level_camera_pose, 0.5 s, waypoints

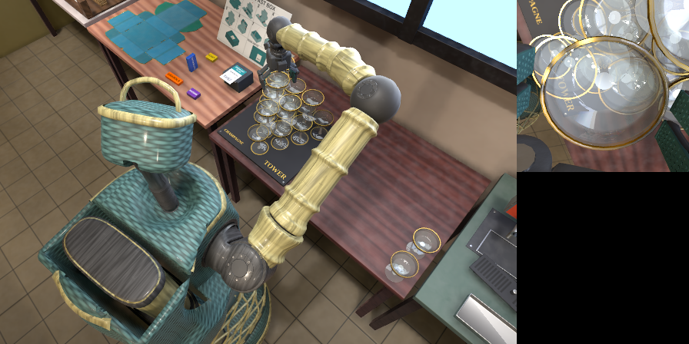R 45 938 998, -1 100 1, 96 1 26, 112. Base. Camera 1279, -3 85 53, 100 3 0
R511734499499600501596501526112 B500500500

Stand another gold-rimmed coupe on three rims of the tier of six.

R519722491499600501596501528112
